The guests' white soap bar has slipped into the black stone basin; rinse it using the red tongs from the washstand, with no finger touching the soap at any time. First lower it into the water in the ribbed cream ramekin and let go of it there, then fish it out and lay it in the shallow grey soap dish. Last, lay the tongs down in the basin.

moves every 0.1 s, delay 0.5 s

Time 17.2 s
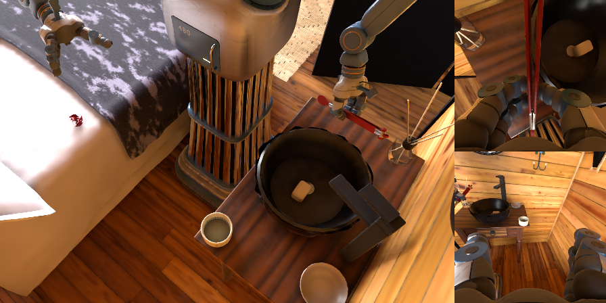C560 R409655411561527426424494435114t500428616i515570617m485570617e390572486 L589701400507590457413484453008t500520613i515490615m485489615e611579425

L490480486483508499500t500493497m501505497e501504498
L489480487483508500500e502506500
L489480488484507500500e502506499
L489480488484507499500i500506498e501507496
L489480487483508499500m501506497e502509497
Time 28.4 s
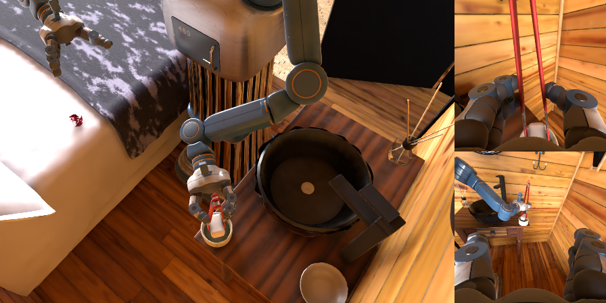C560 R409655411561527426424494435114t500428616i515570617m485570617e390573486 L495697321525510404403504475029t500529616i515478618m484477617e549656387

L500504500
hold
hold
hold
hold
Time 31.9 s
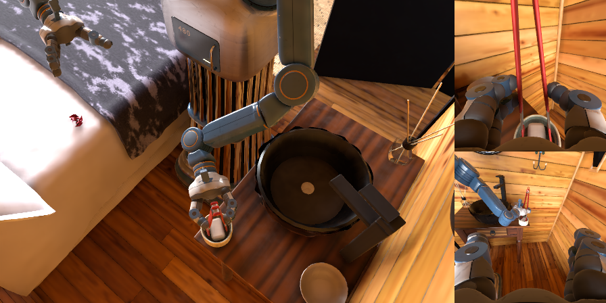C560 R409655411561527426424494435114t500428616i515570617m485570617e390573486 L495706321525510404403504475037t500533616i515475618m484474617e544656387

hold
Lt500499500
hold
Li499500500
Lt500499499
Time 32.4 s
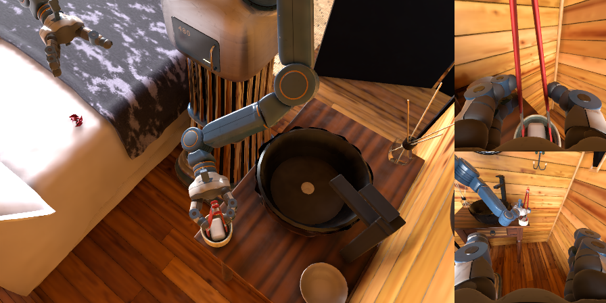C560 R409655411561527426424494435114t500428616i515570617m485570617e390573486 L495706321525510404403504475037t500534616i516475617m484473617e544656387

Lm501502499
hold
Li500501500
hold
hold
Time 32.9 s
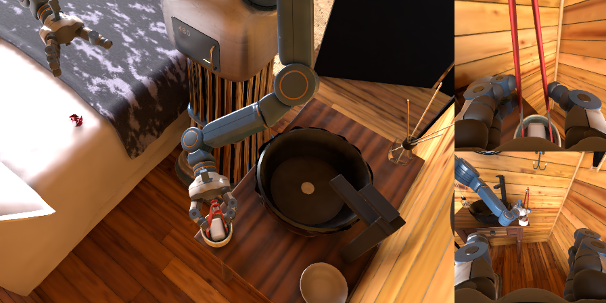C560 R409655411561527426424494435114t500428616i515570617m485570617e390573486 L495706321525510404403504475038t500534617i516474617m484473617e544656387

L500501500m501501500
L500503500t500499500
L500502501
Lm500501500
hold
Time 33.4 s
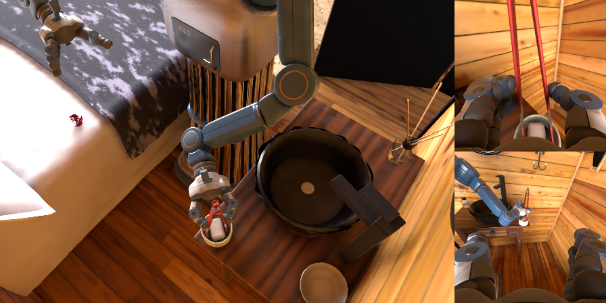C560 R409655411561527426424494435114t500428616i515570617m485570617e390573486 L495706321525510404403504475039t500535616i515474618m484473617e544656387

hold
Lt500496499i501503499m500503499
Lt500492498i501506498m500506498
Lt500488496i500509496m500510496
Lt500489496i500509496
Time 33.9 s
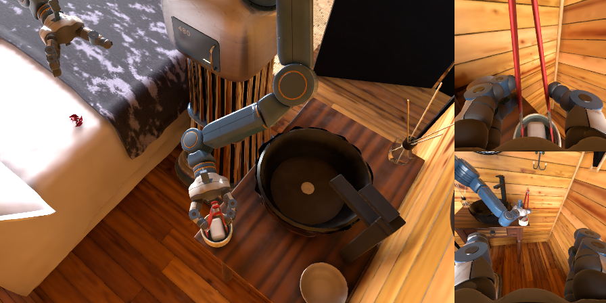C560 R408655411561527426424494435114t500428616i515570617m485570617e390573486 L495707321525510404403504475039t500535616i515474618m485472618e543656387

Lt500491497i500509497m500509497
hold
hold
Lt500491497
hold
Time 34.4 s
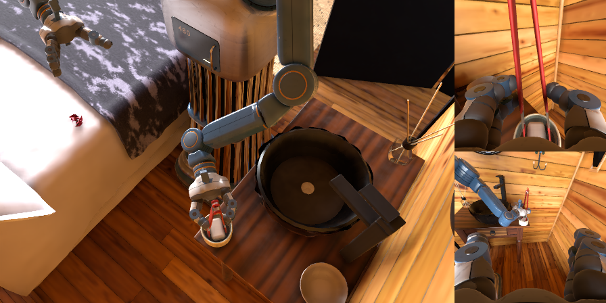C560 R408655411561527426424494435114t500428616i515570617m485570617e390573486 L495707321525510404403504475032t500530615i515477617m484475617e543656387

L501494500
L501485500
L501475500
L502468500
L511470497500497500500
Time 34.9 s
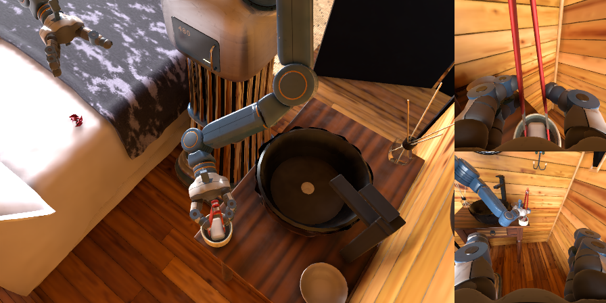C560 R409655411561527426424494435114t500428616i515570617m485570617e390573486 L495707321525510404403504475030t500530615i515478617m484477616e543656387

L526481491500493500500
L539493487500490499500
L545500485500488499500
L546501483499487500500
L544501481500487500500
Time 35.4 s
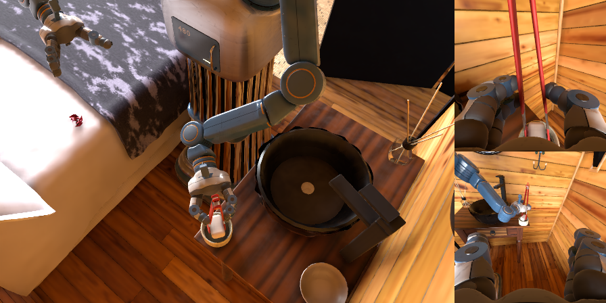C560 R408655411561527426424494435114t500428616i515570617m485570617e390573486 L495697321525510404403504475030t500530615i515478617m484477617e547651384

L542499478500487500500e506500502
L540496475500487500500
L540495474500487500500
L540495473500488500500
L541495474500489500500
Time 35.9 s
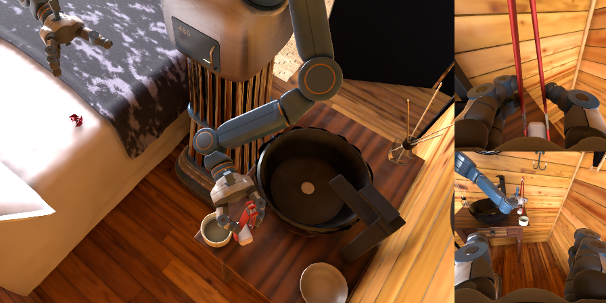C560 R409655411561527426424494435114t500428616i515570617m485570617e390573486 L515693314543510410409505458030t500530615i515478617m484477617e556648383

L541495476500489500500
L541496477500489500500
L542497477500490500500
L537499479500491500500
L530502483500493500500
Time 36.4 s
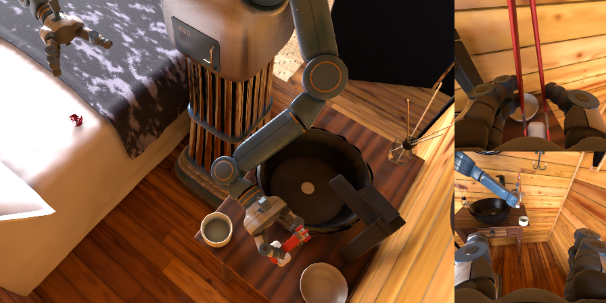C560 R409655411561527426424494435114t500428616i515570617m485570617e390573486 L538692300563510423423505437030t500530615i515478617m484477617e556646383

L519506489500496501500m501508496
L508511496
L500511500500500500500
hold
L499500500
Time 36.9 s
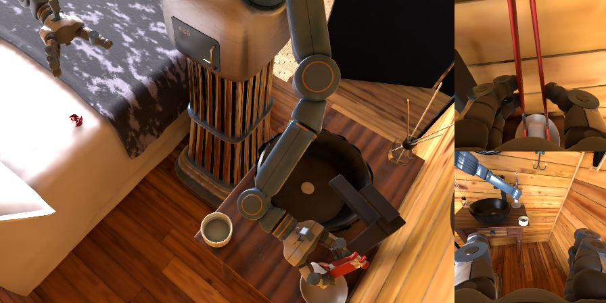C560 R409655411561527426424494435114t500428616i515570617m485570617e390573486 L561690287577510437437505423029t500529615i515478617m484477617e549644380

hold
hold
hold
hold
hold
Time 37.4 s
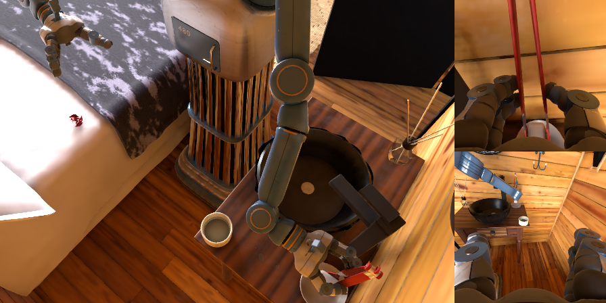C560 R408655411561527426424494435114t500428616i515570617m485570617e390573486 L566695284580510441440505420029t500530615i515478617m484477616e538647380

hold
hold
L501503499501505501500
L501507497502511501500
L504511497502514502500
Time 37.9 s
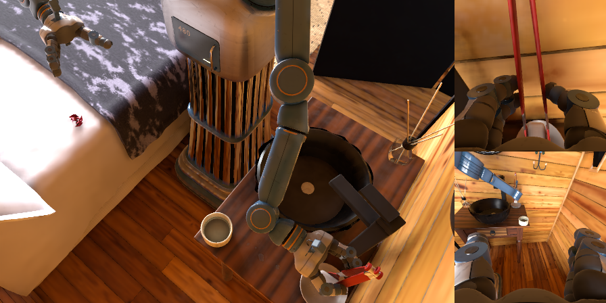C560 R408655411561527426424494435114t500428616i515570617m485570617e390573486 L566695284580510440440505420029t500530615i515478617m484477616e538647380

L503514497502516503500
L502517497501514502500
L501520498501510501500
L500517499501506501500
L500512500
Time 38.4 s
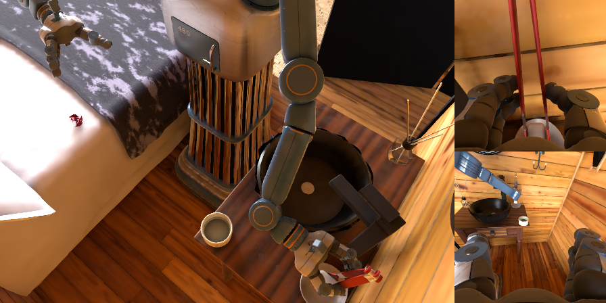C560 R408655411561527426424494435114t500428616i515570617m485570617e390573486 L566696284575512435434506425029t500530615i515478617m484477616e545647380

L500510500500501500500
L500508500
L500504500
hold
hold
